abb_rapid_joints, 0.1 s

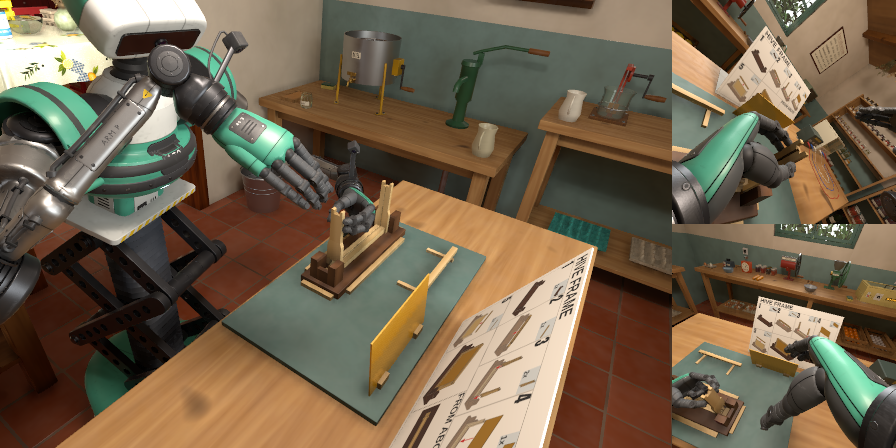R joints 79 57 -34 127 67 -91 80, 488 -150 333, 20 46 -87, 96 -25 9, 96, tips 15 -12 123, 21 106 124, 4 106 125, -13 107 122, -28 104 102. L joints 33 43 -33 103 126 -35 16, 512 33 160, -24 -97 0, -97 24 3, 22, tips 14 -27 124, 24 -64 125, 6 -65 125, -10 -43 56, -22 -42 51. Torso joints 205. Base. Camera 729 -674 629, -26 80 -54, 93 35 7
T_ROB_R: MoveAbsJ [79.2,57.0,-34.2,127.0,67.4,-91.0,79.7], vmax, fine, tool0;
T_ROB_R: g_MoveTo 96.0;
T_ROB_R: Set_thumb [15.0,-12.1,123.1];
T_ROB_R: Set_index [21.1,105.7,124.2];
T_ROB_R: Set_middle [4.0,106.3,125.3];
T_ROB_R: Set_ring [-12.5,106.7,121.6];
T_ROB_R: Set_little [-28.2,104.4,102.2];
T_ROB_L: MoveAbsJ [33.0,42.9,-33.3,102.8,125.5,-34.7,16.1], vmax, fine, tool0;
T_ROB_L: g_MoveTo 22.2;
T_ROB_L: Set_thumb [13.9,-27.2,124.1];
T_ROB_L: Set_index [24.1,-64.0,125.1];
T_ROB_L: Set_middle [5.7,-64.9,124.8];
T_ROB_L: Set_ring [-10.3,-42.6,55.7];
T_ROB_L: Set_little [-21.9,-41.7,50.6];
Set_torso [205.4];
Set_base [0.0,0.0,0.0];

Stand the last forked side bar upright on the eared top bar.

T_ROB_R: Set_thumb [14.9,-12.0,123.1];
T_ROB_L: MoveAbsJ [33.2,43.1,-33.5,102.9,125.4,-34.5,16.6], vmax, fine, tool0;
T_ROB_L: g_MoveTo 7.4;
T_ROB_L: Set_thumb [15.5,-41.7,120.1];
T_ROB_L: Set_index [23.1,-57.6,123.1];
T_ROB_L: Set_middle [5.9,-58.5,122.6];
T_ROB_L: Set_ring [-10.6,-42.1,56.1];
T_ROB_L: Set_little [-21.4,-41.2,51.5];
Set_base [0.0,-0.1,0.0];
